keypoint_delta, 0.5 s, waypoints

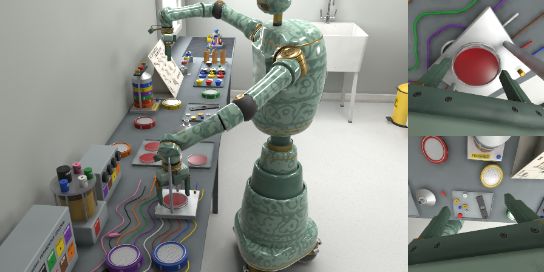R -196 600 2140, -1 100 -1, -18 1 98, 105. L -117 877 1248, 2 100 -1, 87 -2 49, 97. Base. Camera 920, 0 45 89, 100 1 0

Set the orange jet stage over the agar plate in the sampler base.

R500500500 L500476500 B500500500
